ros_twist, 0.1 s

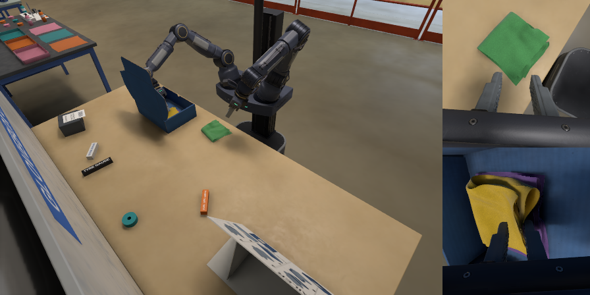R 588 -195 840, 6 59 -80, -7 -80 -60, 20. L 498 201 940, 18 -43 -88, -92 -38 0, 36. Base. Camera 1249 843 1675, -51 -49 -70, -64 76 -6

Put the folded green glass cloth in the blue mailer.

right_twist: {linear: {x: 0.000, y: -0.007, z: 0.000}, angular: {x: -0.08, y: 0.01, z: 0.00}}
right_gripper: {position: 0.020}
left_twist: {linear: {x: 0.000, y: 0.000, z: 0.000}, angular: {x: 0.00, y: 0.00, z: 0.00}}
left_gripper: {position: 0.036}
cmd_vel: {linear: {x: 0.000, y: 0.000}, angular: {z: 0.00}}
